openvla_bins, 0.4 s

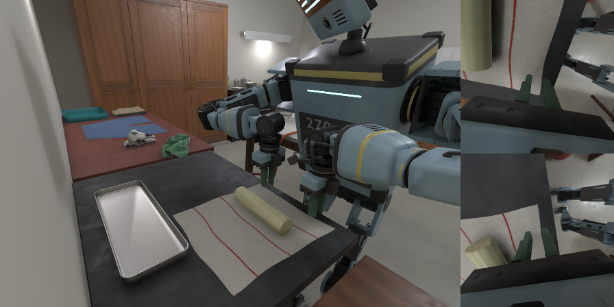R 131 100 789, 2 92 38, 82 -24 53, 22. L 241 160 638, 1 92 39, 81 -23 54, 22. Base. Camera 422, 1 -93 -38

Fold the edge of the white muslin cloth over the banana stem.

123 144 130 128 128 128 50 125 143 131 128 128 128 51 128 128 128
